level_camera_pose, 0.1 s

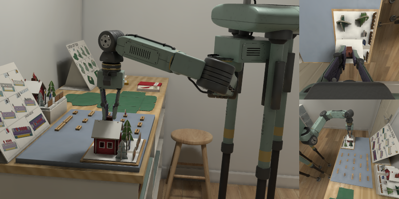R -117 364 1367, 0 100 1, 100 1 -8, 18. Base. Camera 516, 1 22 98, 100 -5 0
R471591592500600501600501492018 B500500500

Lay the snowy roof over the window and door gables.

R470593592500600501600500492013
